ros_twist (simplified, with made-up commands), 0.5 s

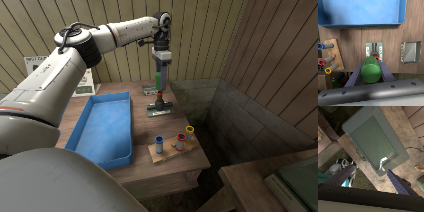R 332 -385 1183, 0 0 -100, 0 -100 0, 128. L 574 343 1059, 0 0 -100, 57 82 0, 54. Base. Head 35 38. Camera 141 49 1322, 64 45 -62, 57 -82 0

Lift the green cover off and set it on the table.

right_twist: {linear: {x: 0.000, y: 0.000, z: 0.000}, angular: {x: 0.00, y: 0.00, z: 0.00}}
right_gripper: {position: 0.128}
left_twist: {linear: {x: -0.097, y: -0.094, z: -0.080}, angular: {x: 0.00, y: 0.00, z: -1.74}}
left_gripper: {position: 0.044}
cmd_vel: {linear: {x: 0.000, y: 0.000}, angular: {z: 0.000}}
head: {pan: 0.00, tilt: 0.00}
